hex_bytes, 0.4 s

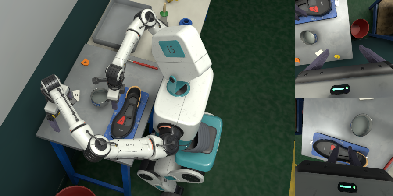R -118 1429 837, -3 100 0, 15 0 99, 36. L -338 1339 714, 0 100 0, -31 0 -95, 128. Base. Camera 1530, 2 85 52, 100 -3 0

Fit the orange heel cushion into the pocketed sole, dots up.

ACAB9388E8318794C591A800800800800800800000800800800
